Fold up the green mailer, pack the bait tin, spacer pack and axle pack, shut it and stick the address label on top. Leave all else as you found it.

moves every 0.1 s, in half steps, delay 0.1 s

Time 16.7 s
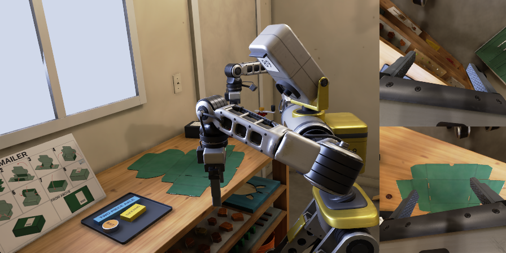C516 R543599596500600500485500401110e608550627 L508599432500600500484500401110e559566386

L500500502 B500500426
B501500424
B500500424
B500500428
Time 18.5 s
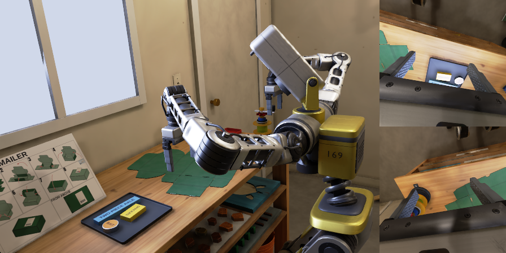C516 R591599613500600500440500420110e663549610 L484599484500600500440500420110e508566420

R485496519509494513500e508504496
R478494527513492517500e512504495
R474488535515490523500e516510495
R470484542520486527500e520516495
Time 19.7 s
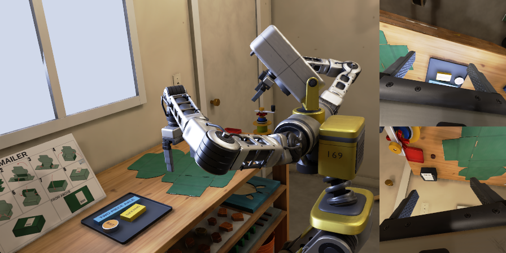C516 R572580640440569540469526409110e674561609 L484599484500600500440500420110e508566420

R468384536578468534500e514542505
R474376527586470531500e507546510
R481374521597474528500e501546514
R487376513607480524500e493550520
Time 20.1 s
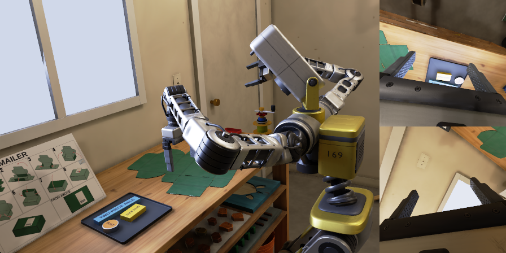C516 R565556648417524550477567430110e676570610 L484599484500600500440500420110e508566420

R490384503615486519500e485548525
R489396485621492515500e478544529
R486412465626496511500e472536530
R481430443628500509500e466530532
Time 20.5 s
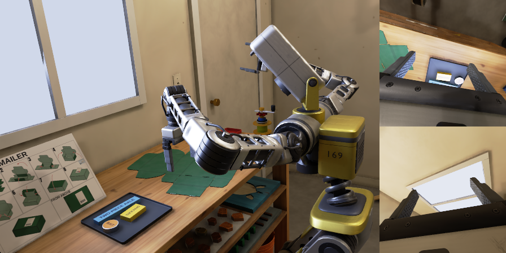C516 R562532648411473538471596498110e674580615 L484599484500600500440500420110e508566420

R476450423630502509500
R469472406634502510500
R462496394636502512500e450510531 Le502500500
R458524385636502512500e450498527
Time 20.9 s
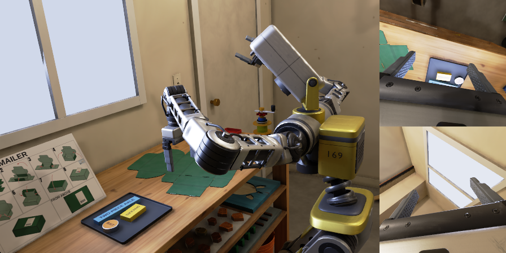C516 R558521633414449498466555577110e666586621 L484599484500600500440500420110e508566420

R455548373649500514500e448488525
R454576385644496512500e449480523 Le500500500
R461594410634490510500e455476517
R468608428630486507500e457468514
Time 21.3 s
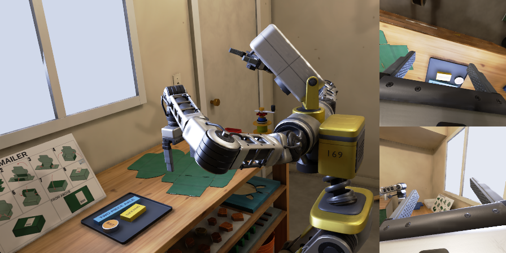C516 R549528612417463457465474590110e655584627 L484599484500600500440500420110e508566420

R475618452626482503500e461464510
R483620477620478501500e464460506
R492618502614474496500e464460504
R501608524607472490500e470456500
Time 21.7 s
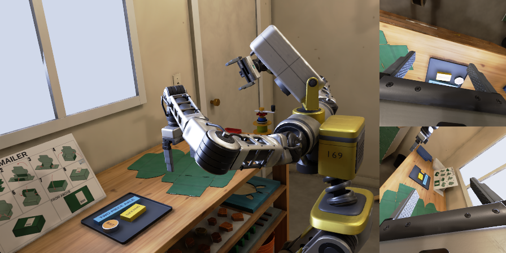C516 R543554598426520436461410517110e647577629 L484599484500600500440500420110e508566420

R512596543599474486500e474454497
R519580557589474481500e480456493
R526562566581476479500e482460491
R530546570571478476500e487460489
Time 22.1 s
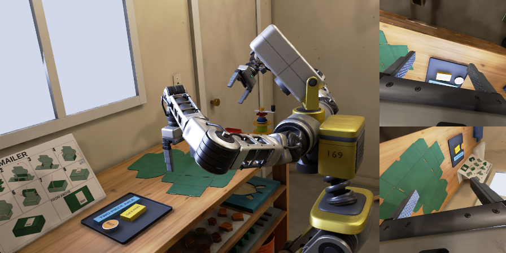C516 R545574606442568456457428445110e641568629 L484599484500600500440500420110e508566420

R534530570563480476500e489464489
R536518566554484475500e491468489
R535508560545488477500e493472490
R531502552537490478500e495474490
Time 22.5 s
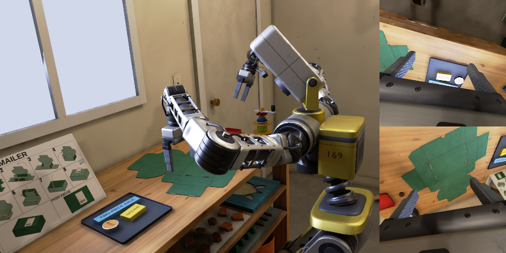C516 R552582621461591487459470414110e639560626 L484599484500600500440500420110e508566420

R528498542529494482500e496480492
R522496531521496485500e498484494
R515496521515498491500
R507498510508498494500
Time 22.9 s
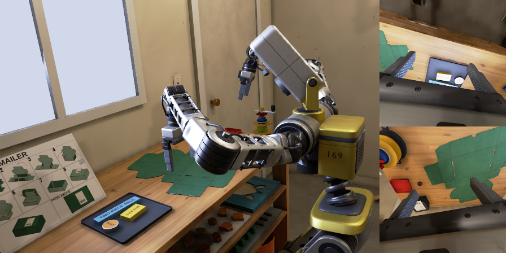C516 R558581630474596506461496408110e638556625 L484599484500600500440500420110e508566420

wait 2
R500500500
hold
L496500502500500502500
L488500503498498508500
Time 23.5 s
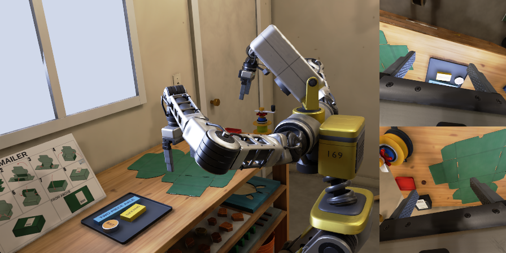C516 R559581632477597510462500407110e638555624 L484599484500600500440500420110e508566420

L482498507497498512500
L475498509497498516500
L467496512497498520500
L461494516495498526500
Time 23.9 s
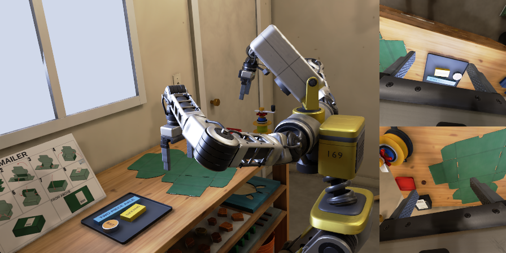C516 R559581632477597510462500407110e638555625 L481599486492600498442494419110e508564421

L455490519494498530500
L448486525496500534500
L444482531496502538500
L442476537496506540500
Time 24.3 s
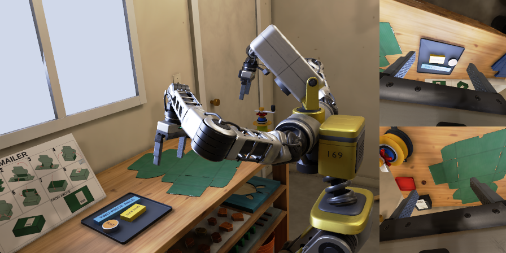C516 R559581632477597510462500407110e638555625 L471597490472596495445479419110e506559425

L439470547496510544500
L439462557495512548500
L444456569497516552500
L449450581497522554500
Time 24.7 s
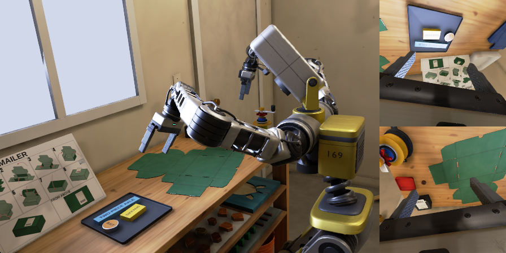C516 R559581632477597510462500407110e638555625 L459590499443582494450460423110e505553432

L459446596497530554500e485480549
L470442612497538554500
L485436629497546556500
L502428646493556558500
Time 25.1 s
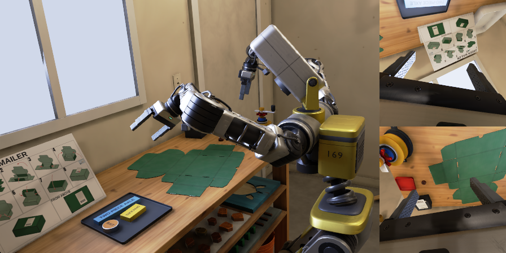C516 R559581632477597510462500407110e638555624 L449579519416554507455439434110e502548443

L517416659483570561500
L529404656470576568500
L540396638460576576500
L548394615453570581500
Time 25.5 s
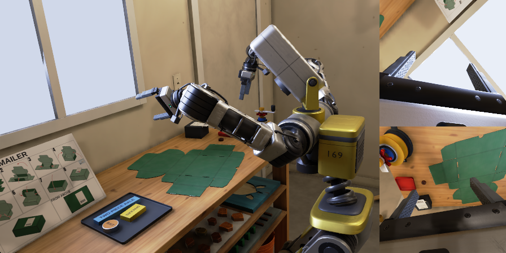C516 R559581632477597510462500407110e638555625 L452562551413518545464414463110e500544455

L555398595451562589500e504496504
L562410580453556595500e500500504
L566430570452550597500e500498504
L571446558452546601500e502494506
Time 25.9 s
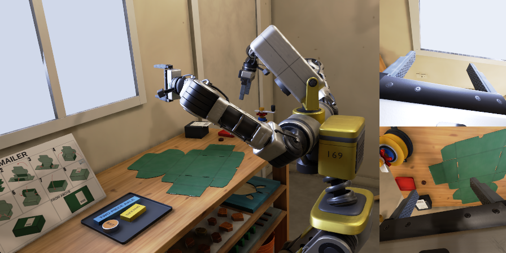C516 R559581632477597510462500407110e638555624 L462544571435495576508400500110e501542457

L575466548452544603500e504496508
L574486540452542605500e504496508
L568506530454540608500
L559520519456540608500
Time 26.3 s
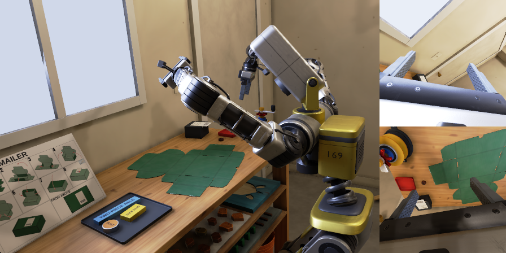C516 R559581632477597510462500407110e638555624 L479534584476493597582445516110e502541459

L548536507456540604500
L536546498456540602500
L521556487456540598500
L507560476457540594500e503494512
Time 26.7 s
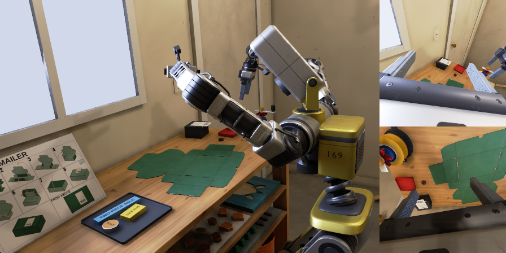C516 R559581632477597510462500407110e638555624 L489541586503517598597522494110e503539462

L496560466457540588500e507490510
L486558459455540582500e507490512
L477554451456540576500
L469548446454540570500
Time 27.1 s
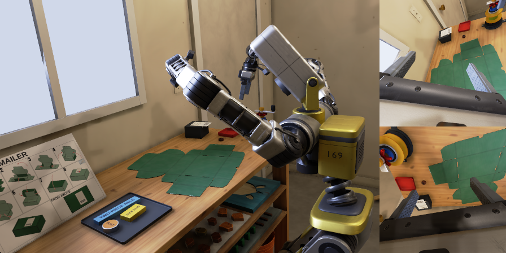C516 R559581632477597510462500407110e638555624 L489553580507551586558567455110e504538464

L463542440454538562500
L461534438455534554500
L460526434455532546500
L462518434456530540500
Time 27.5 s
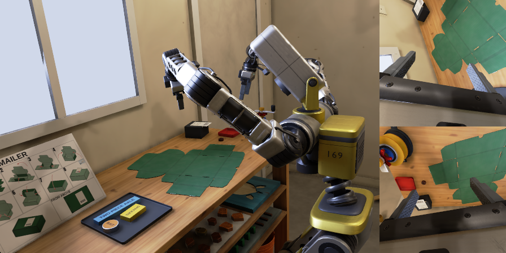C516 R559581632477597510462500407110e638555624 L481562567498578563509563423110e505537466

L466512436458528534500
L467508438460524528500e501498510
L471504440463522522500e500500508
L475500446467518518500e502498508
